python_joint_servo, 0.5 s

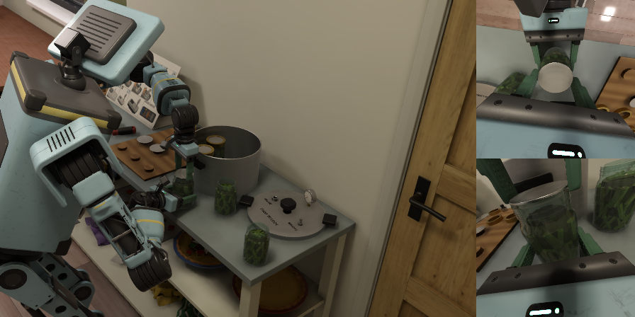R joints 49 26 -78 116 -44 -59 -101, 446 8 45, 90 39 -20, 39 -92 -2, 75. L joints 122 13 -105 100 96 -76 -87, 439 5 132, 0 0 -100, -14 99 0, 64. Torso joints 435. Base. Camera -151 -1441 1082, 42 76 -49, 89 -44 7
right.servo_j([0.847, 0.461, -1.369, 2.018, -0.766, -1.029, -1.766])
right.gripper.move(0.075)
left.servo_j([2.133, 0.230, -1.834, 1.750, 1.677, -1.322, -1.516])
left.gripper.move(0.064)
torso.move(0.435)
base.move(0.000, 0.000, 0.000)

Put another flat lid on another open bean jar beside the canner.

right.servo_j([0.847, 0.462, -1.370, 2.021, -0.768, -1.029, -1.766])
right.gripper.move(0.069)
left.servo_j([2.129, 0.235, -1.836, 1.757, 1.667, -1.311, -1.512])
left.gripper.move(0.080)
